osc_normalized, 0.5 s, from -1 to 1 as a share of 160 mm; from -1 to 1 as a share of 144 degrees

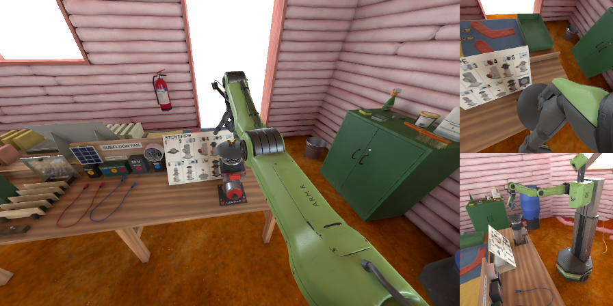R 710 -182 401, -17 51 -84, 47 -71 -53, 38, tips 15 -13 123, 20 42 63, 5 40 64, -12 104 121. Base. Head -18 36. Camera 138 -28 732, 77 -24 -59, -30 -95 0

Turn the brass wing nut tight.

[0.159, -0.025, 0.008, 0.008, -0.037, -0.063, 0.20, 0.000, 0.000, 0.000, 0.000, 0.000, 0.000, 0.000, 0.000, 0.000, 0.019, 0.025, -0.002, -0.001, 0.000, 0.000, 0.000, 0.000]
